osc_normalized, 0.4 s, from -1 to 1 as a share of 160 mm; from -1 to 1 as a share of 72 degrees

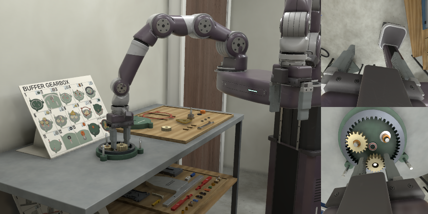R 517 -248 46, 0 0 -100, -98 -19 0, 47. L 248 341 274, 0 0 -100, 0 -100 0, 94. Base. Camera 973 1088 483, -42 -89 -20, -91 42 1

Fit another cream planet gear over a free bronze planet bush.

[0.007, 0.013, -0.002, 0.002, 0.002, -0.042, 0.21, -0.002, 0.000, 0.000, 0.000, 0.000, 0.000, -1.00, 0.000, 0.000, 0.000]
